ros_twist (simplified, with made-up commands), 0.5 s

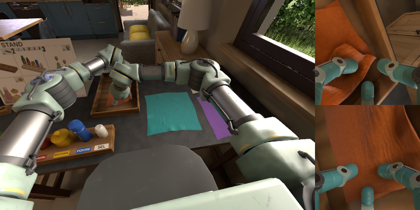R 580 121 29, 41 31 -86, -69 -52 -51, 30, tips 0 -23 147, 20 12 146, -20 11 146. L 777 62 36, 55 -15 -82, 83 9 55, 30, tips 0 23 146, 20 -12 146, -20 -11 146. Base. Head -10 48. Camera 104 -13 471, 65 -12 -75, -17 -98 0

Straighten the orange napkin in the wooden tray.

right_twist: {linear: {x: -0.004, y: -0.014, z: 0.055}, angular: {x: -0.01, y: 0.00, z: -0.02}}
right_gripper: {position: 0.073}
right_thumb: {thumb_x: 0.000, thumb_y: -0.031, thumb_z: 0.000}
right_index: {index_x: 0.030, index_y: 0.015, index_z: 0.000}
right_middle: {middle_x: -0.043, middle_y: 0.026, middle_z: -0.005}
left_twist: {linear: {x: -0.001, y: 0.004, z: 0.018}, angular: {x: 0.00, y: 0.00, z: 0.00}}
left_gripper: {position: 0.030}
left_thumb: {thumb_x: 0.000, thumb_y: 0.000, thumb_z: 0.000}
left_index: {index_x: 0.000, index_y: 0.000, index_z: 0.000}
left_middle: {middle_x: 0.000, middle_y: 0.000, middle_z: 0.000}
cmd_vel: {linear: {x: 0.000, y: 0.000}, angular: {z: 0.000}}
head: {pan: 0.00, tilt: 0.00}
